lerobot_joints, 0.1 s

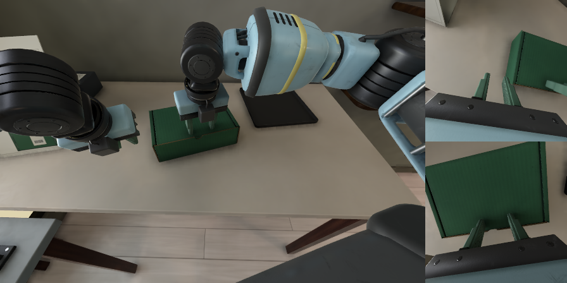R joints 134 27 -90 100 86 -88 70, 561 -90 86, 21 1 -98, 5 -100 0, 50. L joints 150 32 -106 118 78 -72 90, 538 96 111, 47 -7 -88, 1 -100 8, 28. Torso joints 257. Base. Head -17 48. Camera 234 -23 395, 64 -20 -74, -29 -96 0
{"right_j1.pos": 133.9, "right_j2.pos": 27.1, "right_j3.pos": -90.5, "right_j4.pos": 99.6, "right_j5.pos": 85.8, "right_j6.pos": -87.6, "right_j7.pos": 69.7, "right_grip.pos": 45, "left_j1.pos": 149.8, "left_j2.pos": 32.3, "left_j3.pos": -105.7, "left_j4.pos": 117.8, "left_j5.pos": 77.8, "left_j6.pos": -72.0, "left_j7.pos": 90.2, "left_grip.pos": 25, "t1.pos": 256.8, "forward.pos": 0.0, "left.pos": 0.0, "turn_left.pos": 0.0, "pan.pos": -17.1, "tilt.pos": 48.1}

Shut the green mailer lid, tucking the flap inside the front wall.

{"right_j1.pos": 133.6, "right_j2.pos": 27.1, "right_j3.pos": -90.6, "right_j4.pos": 99.6, "right_j5.pos": 85.5, "right_j6.pos": -87.4, "right_j7.pos": 69.8, "right_grip.pos": 45, "left_j1.pos": 149.8, "left_j2.pos": 32.2, "left_j3.pos": -105.7, "left_j4.pos": 117.7, "left_j5.pos": 77.8, "left_j6.pos": -72.0, "left_j7.pos": 90.2, "left_grip.pos": 25, "t1.pos": 256.8, "forward.pos": 0.0, "left.pos": 0.1, "turn_left.pos": 0.0, "pan.pos": -17.1, "tilt.pos": 47.9}
